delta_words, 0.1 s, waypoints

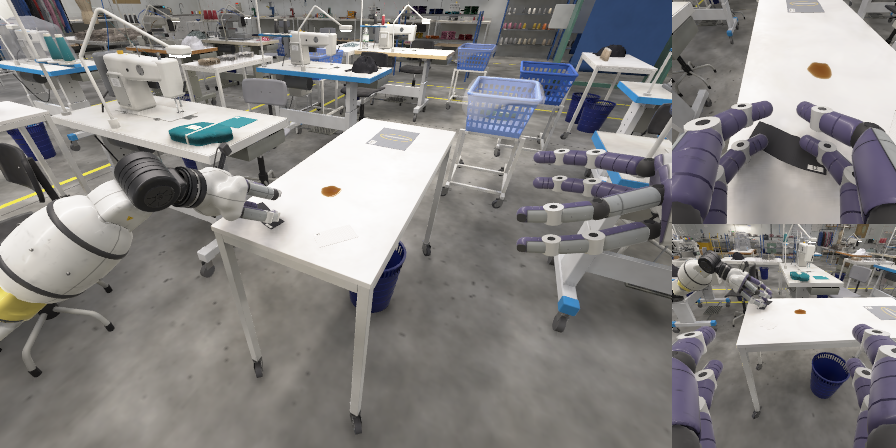R 379 291 486, -79 30 53, 54 -5 84, 202, tips 29 -117 235, 29 116 235, -29 116 235, -29 -116 235. L -206 455 740, 42 56 72, 86 0 -51, 34, tips 29 31 235, 29 -29 235, -29 -39 235, -29 39 235. Camera 1265, 0 59 81, 100 0 0

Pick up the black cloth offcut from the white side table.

R right 0 L down 5 tipaway 0 close 15t500492500i500508499m500509499r500493499
